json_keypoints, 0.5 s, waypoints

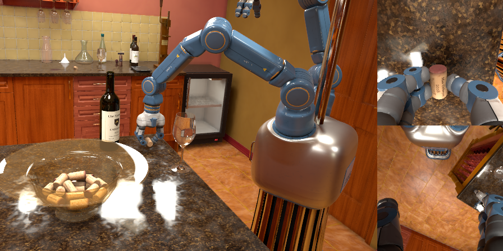R 308 44 544, 0 0 -100, 0 100 0, 115, tips 0 -72 116, 15 70 117, -15 70 117. L 503 383 42, 2 2 -100, -55 -83 -3, 18, tips 0 19 115, 15 -22 117, -15 -22 117. Camera -326 1396 576, 51 -79 -33, -82 -57 9
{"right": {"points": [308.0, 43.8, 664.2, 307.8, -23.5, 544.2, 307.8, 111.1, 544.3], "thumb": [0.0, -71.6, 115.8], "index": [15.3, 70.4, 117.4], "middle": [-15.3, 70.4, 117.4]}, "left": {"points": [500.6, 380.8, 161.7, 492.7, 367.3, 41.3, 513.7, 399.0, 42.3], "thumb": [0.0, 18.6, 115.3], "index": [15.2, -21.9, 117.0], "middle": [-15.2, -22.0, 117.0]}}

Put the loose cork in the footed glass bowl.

{"right": {"points": [307.2, 43.6, 664.4, 307.1, -23.6, 544.3, 307.2, 111.0, 544.4]}, "left": {"points": [468.5, 438.6, 235.8, 478.0, 443.0, 115.7, 484.2, 465.0, 119.3], "thumb": [0.0, 10.2, 110.5], "index": [15.2, -13.9, 114.2], "middle": [-15.2, -14.0, 114.2]}}
